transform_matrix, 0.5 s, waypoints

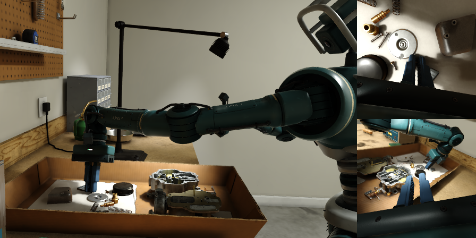R 409 223 176, 6 98 -21, 91 3 42, 12. L 520 541 20, -24 23 -94, 84 53 -8, 7. Camera -231 1007 368, 67 -73 -16, -73 -68 6
right matrix: -0.416 0.908 0.059 0.409 0.216 0.035 0.976 0.223 0.884 0.419 -0.210 0.176; gripper: 0.012
left matrix: -0.486 0.841 -0.238 0.520 0.813 0.535 0.230 0.541 0.321 -0.082 -0.944 0.020; gripper: 0.007

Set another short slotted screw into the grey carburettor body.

right matrix: -0.273 0.960 0.062 0.409 0.218 -0.001 0.976 0.229 0.937 0.280 -0.209 0.175
left matrix: -0.469 0.865 -0.177 0.518 0.847 0.497 0.186 0.532 0.248 -0.063 -0.967 0.050; gripper: 0.004
